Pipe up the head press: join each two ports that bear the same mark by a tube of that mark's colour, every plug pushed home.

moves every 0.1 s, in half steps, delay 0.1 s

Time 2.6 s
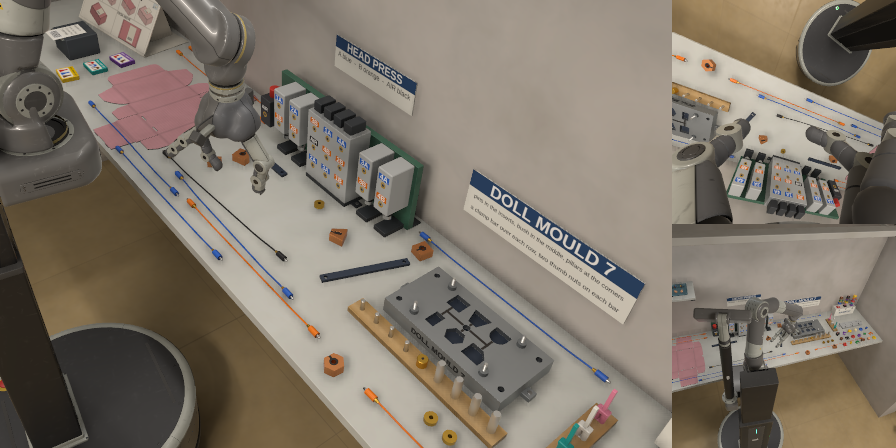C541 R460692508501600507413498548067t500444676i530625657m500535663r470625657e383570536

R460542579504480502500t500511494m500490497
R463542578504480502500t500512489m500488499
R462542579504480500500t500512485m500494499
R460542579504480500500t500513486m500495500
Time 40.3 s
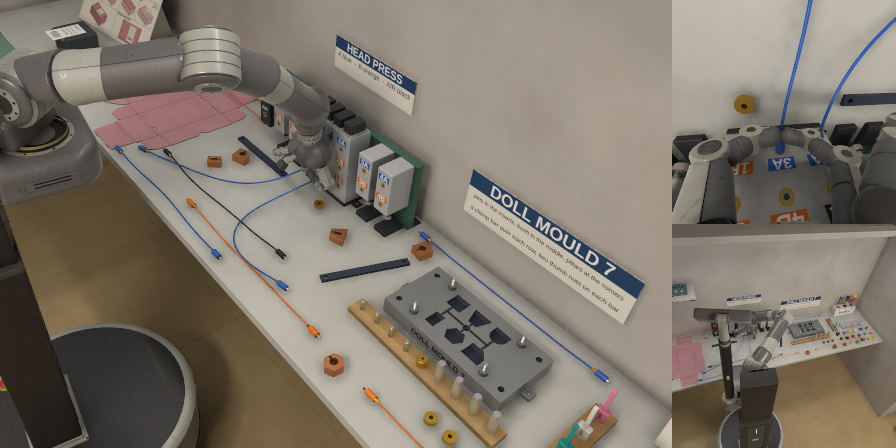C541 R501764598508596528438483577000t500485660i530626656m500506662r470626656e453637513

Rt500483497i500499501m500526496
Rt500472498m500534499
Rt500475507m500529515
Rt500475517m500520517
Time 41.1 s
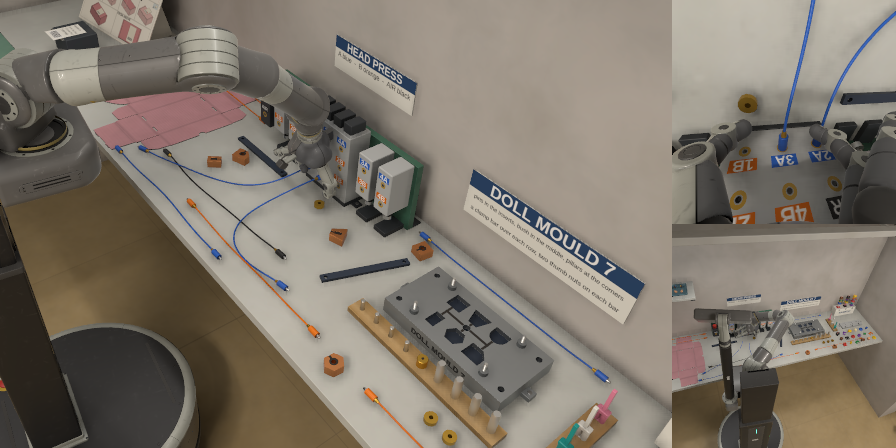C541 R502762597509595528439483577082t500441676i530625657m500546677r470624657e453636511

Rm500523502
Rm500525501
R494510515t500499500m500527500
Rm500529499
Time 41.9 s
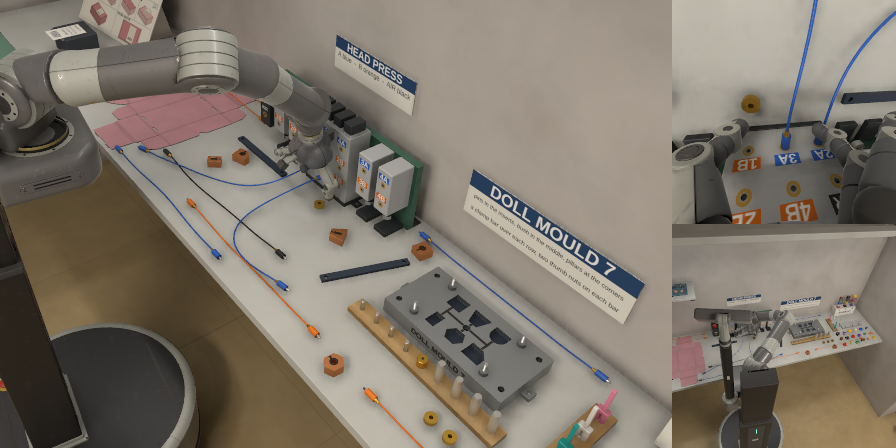C541 R501761596509595528439482577091t500439676i530625657m500553679r470624657e452635510

R449468476m500532495
R434462472m500493500e471438477
R419462491m500480502e471438492
R423472539m500478503e485454530
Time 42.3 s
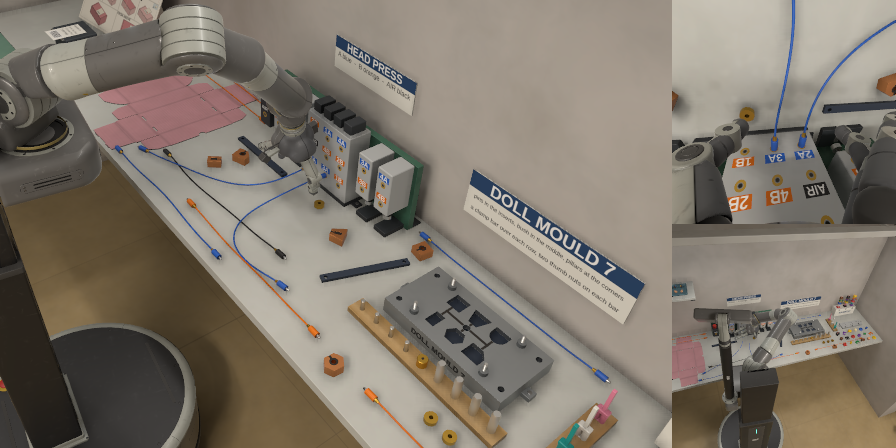C541 R487753592509595528439483577109t500440676i530625657m500572677r470624657e446622507

R436484584499498502500m500487501
R445490605m500494500
R445490605499498502500m500497500
R444488602e502498583
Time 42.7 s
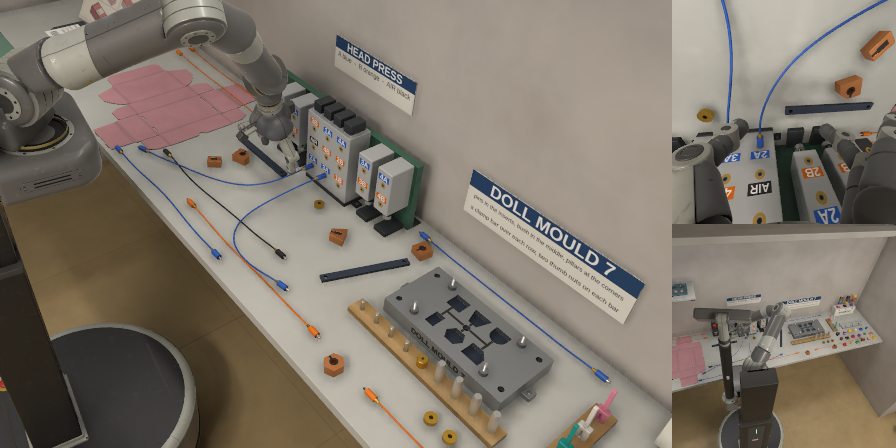C541 R474750612508596528438483577097t500439676i530625657m500559678r470624657e446617523

R445488605499498502500
R445490605
R444490602500496500500
R444488600e492510575
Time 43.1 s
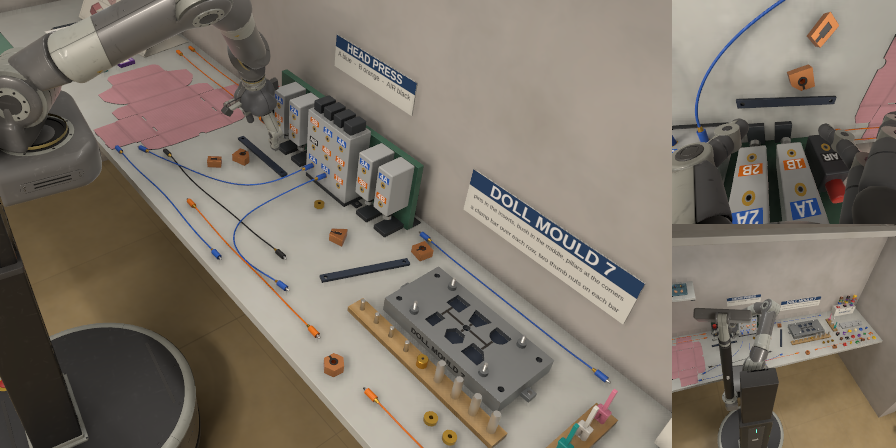C541 R461747635507596527437483576096t500439676i530625657m500559678r470624657e445617542

R446488601502498501500e490514574
R446490601501498503500e487516577
R445490603e484518578
R447490604e482522579
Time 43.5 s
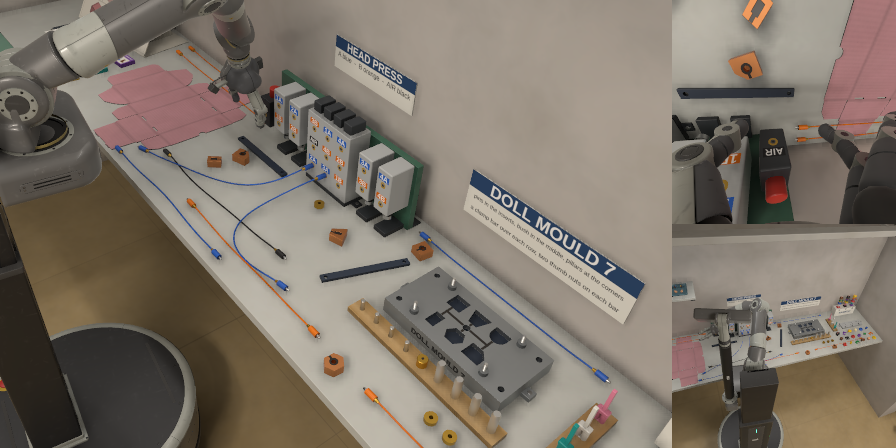C541 R449745658506596527437482575096t500439676i530625657m500559678r470624657e442621559

R453490606500498500500
R467498608
R488508610502498501500
R510516604
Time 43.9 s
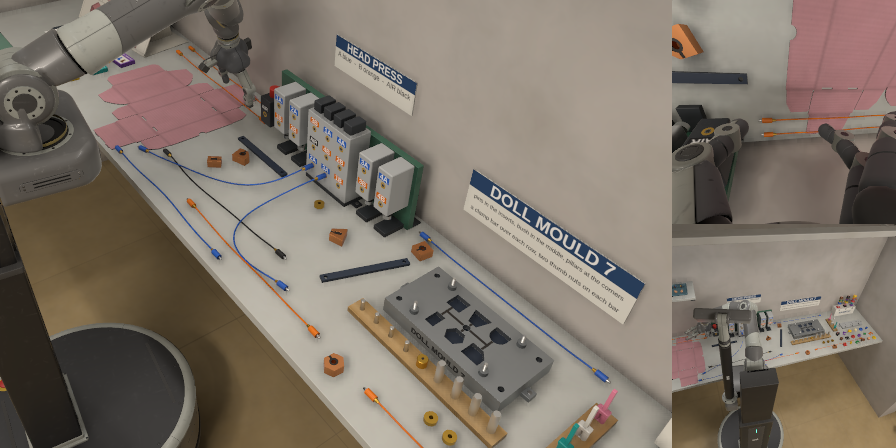C541 R442745682505596527436482575096t500439676i530625657m500559678r470624657e437630577

R528520592
R530520573
R524516551
R515506526
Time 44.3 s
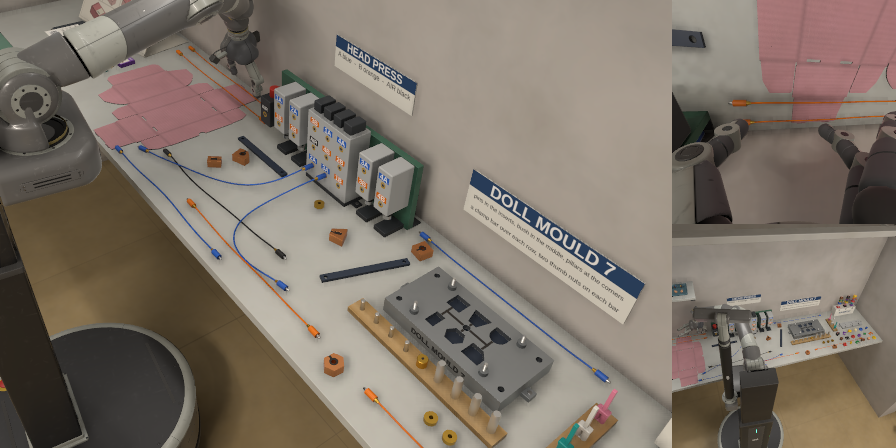C541 R447749698504596527436482574096t500439676i530625657m500559678r470624657e433643590

hold
hold
hold
hold
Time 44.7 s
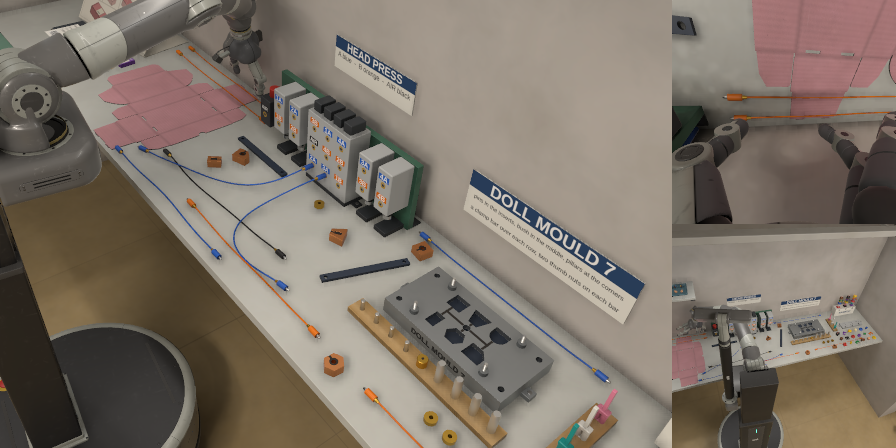C541 R448749699505596528436482574096t500439676i530625657m500559678r470624657e432644590

hold
R515538506500498500500e504542506
R529574514
R525586513499500502500
R511568509
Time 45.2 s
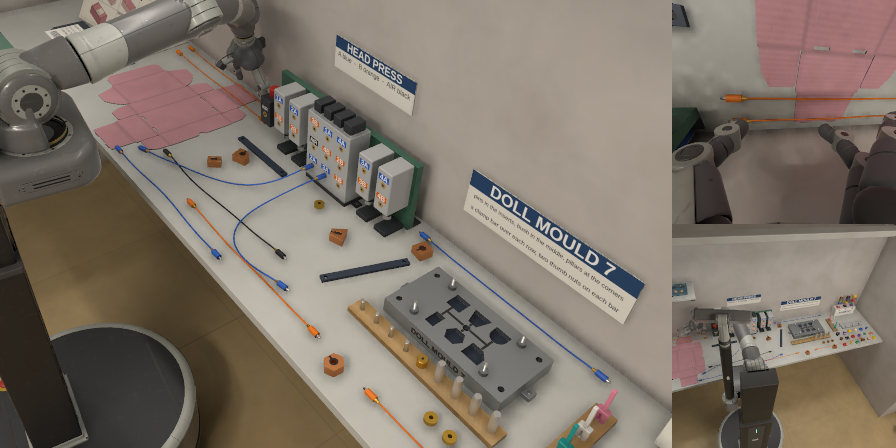C541 R452759701504596527435482574096t500439676i530625657m500559678r470624657e432656593

R504548502
R502532501
R502516501
R500504500
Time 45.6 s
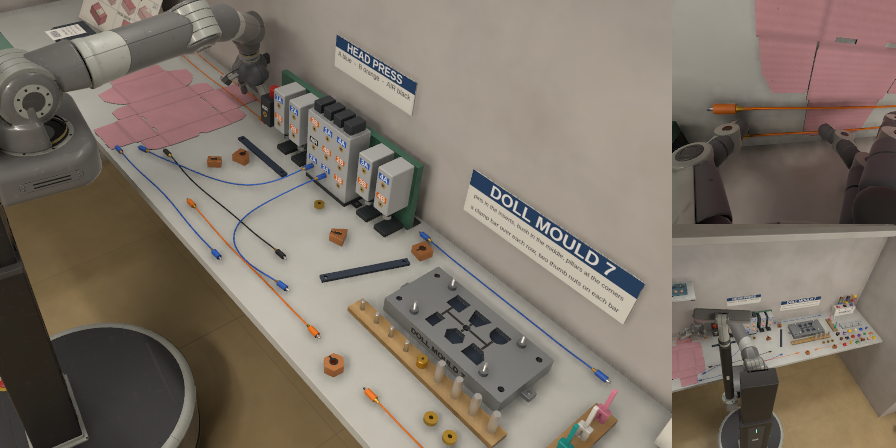C541 R453769702504596527435482574096t500439676i530625657m500559678r470624657e431661595

hold
hold
R489504495
R479504489
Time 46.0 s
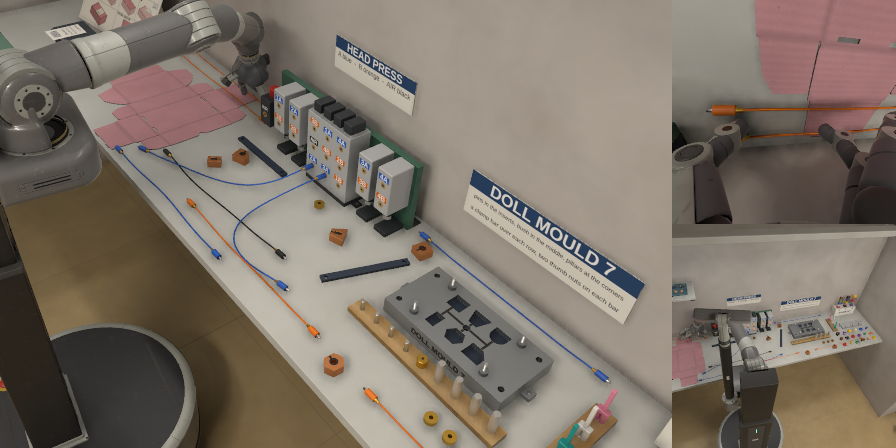C541 R452769702505596527435482574096t500439676i530625657m500559678r470624657e431661595

R467504481
R459504478
R456504477
R454504474
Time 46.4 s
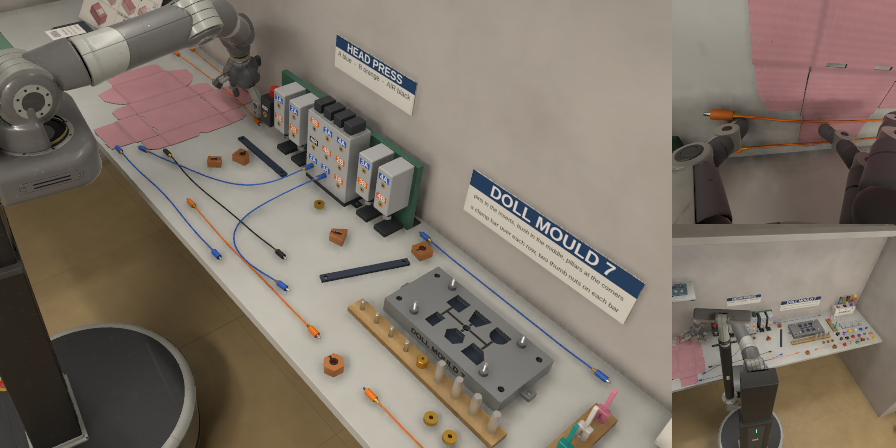C541 R444769698505596527435483574096t500439676i530625657m500559678r470624657e432654593

R456504475e511480485
R459504478
R467504481
R474504485
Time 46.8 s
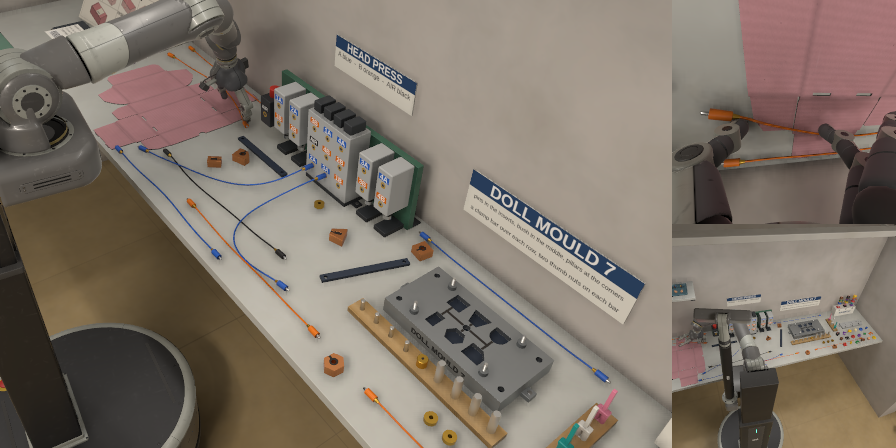C541 R436769693505596527435482574096t500439676i530625657m500559678r470624657e433649591

R484504491
hold
R498496499
R502486501
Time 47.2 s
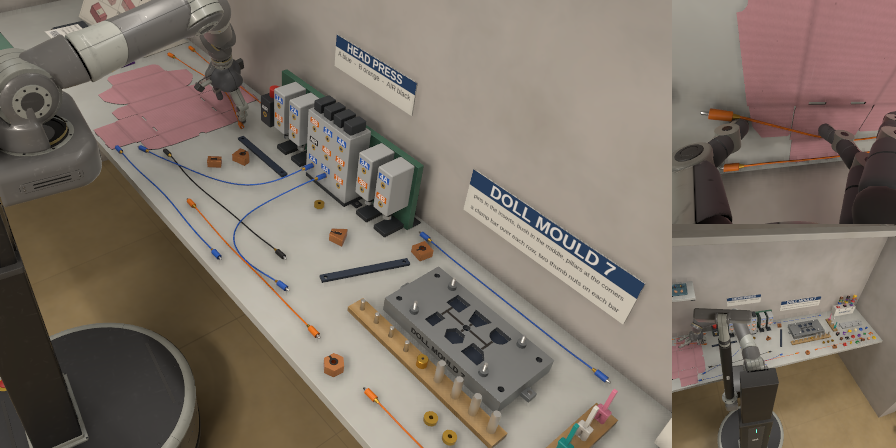C541 R434768692505596527435482574096t500439676i530625657m500559678r470624657e433648591

R502468501
R500454500
R498450499
R497454497
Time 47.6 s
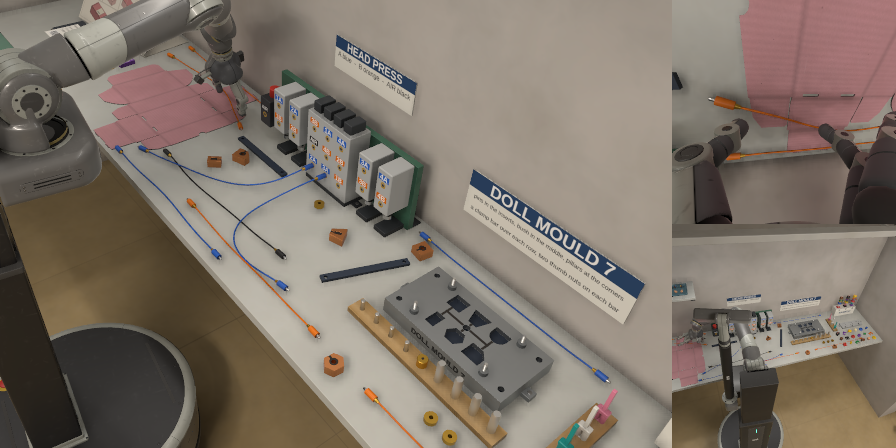C541 R434760692504596528435482574096t500439676i530625657m500559678r470624657e433642589

R496470498
R498490499
hold
hold
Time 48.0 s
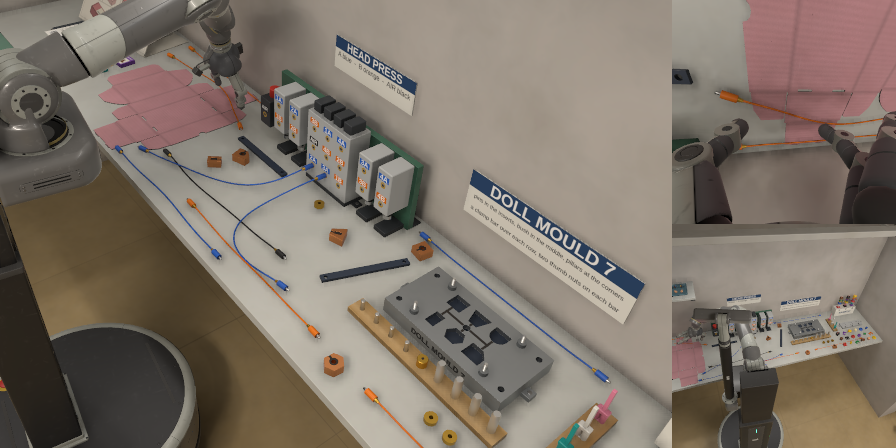C541 R434756692504596527435482574096t500439676i530625657m500559678r470624657e433639588

R501498494500512500500t500503500m500496500
R498496488500526500500t500511500m500488500
R495494485498534499500m500488499
R497494481496540498500t500509500m500488495e481474509
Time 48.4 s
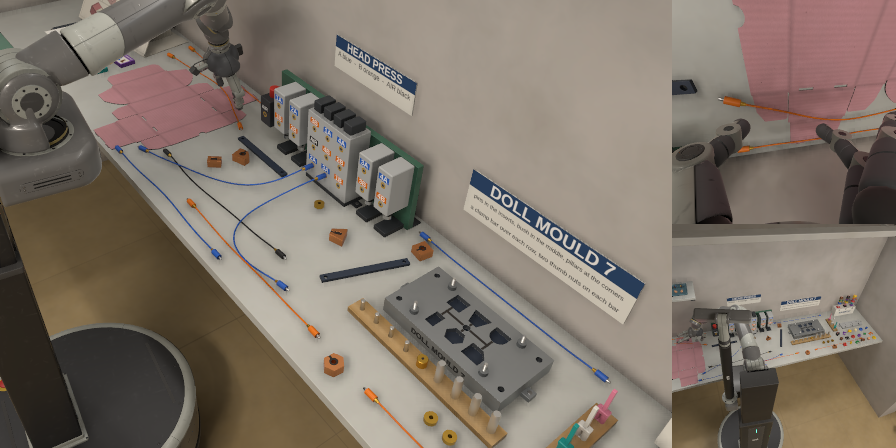C541 R434756690508596526448482584081t500446676i530625657m500550678r470624657e431636589

R498494480496544498500t500508496m500488487e481476509
R499496478498544499500t500510489m500487483
R498494480498546499500t500511485m500489487
R498494480496548498500t500512485m500490493
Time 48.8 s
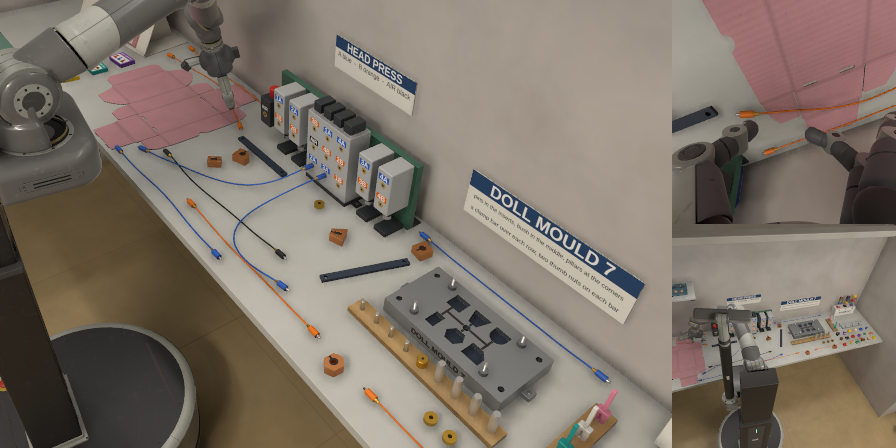C541 R434754685517597520480484597053t500457668i530625657m500534662r470624657e426630591

R496494479496548498500t500510490m500490498
R498494480496546500500t500507495m500488500
R499494478497546501500t500504498m500495500
R498494480497548501500t500503500m500495500
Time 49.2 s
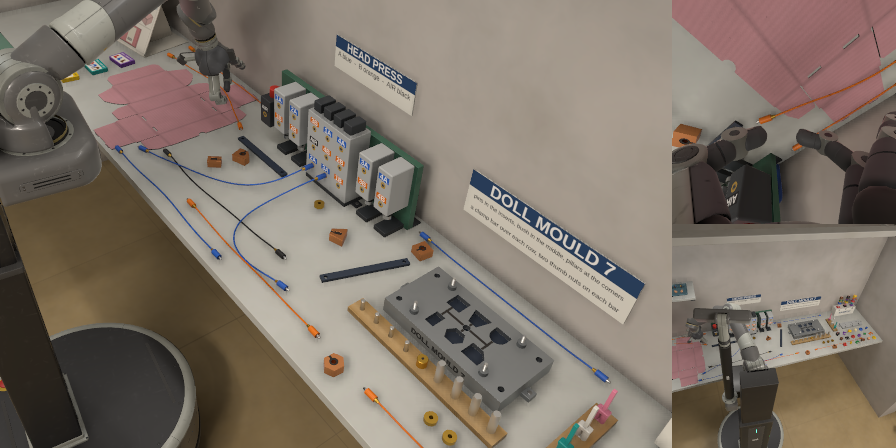C541 R433753681522597511515486598031t500468656i530625657m500523660r470624657e421627594

R500494478496548500500t500505502e489500511
R500496480496546500500t500507501
R502498481497546501500
R502498481497546501500t500505500
